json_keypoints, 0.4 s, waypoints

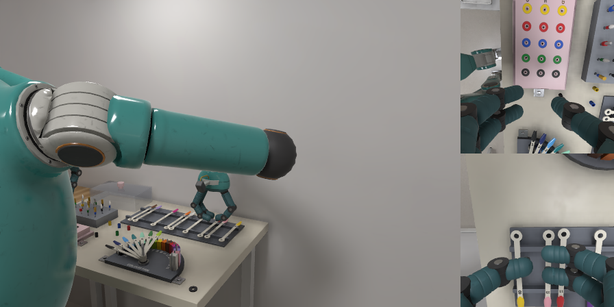R 448 -303 63, -3 -1 -100, 12 99 -2, 8, tips 0 -13 129, 12 12 131, -12 12 131. L 331 79 143, 0 1 -100, 99 -16 0, 29, tips 0 24 146, 12 -22 147, -12 -22 147. Base. Camera -436 -586 474, 94 25 -23, 26 -96 1
{"right": {"points": [451.1, -301.4, 182.8, 446.4, -316.7, 63.1, 449.8, -289.4, 62.6], "thumb": [0.0, -12.9, 129.3], "index": [11.5, 11.9, 130.7], "middle": [-11.5, 11.6, 130.7]}, "left": {"points": [330.5, 78.0, 262.7, 355.1, 75.0, 142.8, 306.8, 83.1, 142.7], "thumb": [0.0, 23.7, 145.7], "index": [11.5, -22.5, 146.6], "middle": [-11.5, -22.5, 146.6]}, "base": [0.0, 0.0, 0.000]}

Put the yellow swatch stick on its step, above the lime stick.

{"right": {"points": [483.7, -335.4, 152.1, 478.7, -350.3, 32.4, 483.7, -323.2, 32.0], "thumb": [0.0, -13.1, 129.4], "index": [11.5, 11.4, 130.2], "middle": [-11.5, 11.9, 130.8]}, "left": {"points": [330.6, 78.0, 262.8, 355.2, 75.0, 142.8, 306.9, 83.1, 142.7], "thumb": [0.0, 24.3, 145.1], "index": [11.5, -22.4, 146.8], "middle": [-11.5, -22.4, 146.8]}}
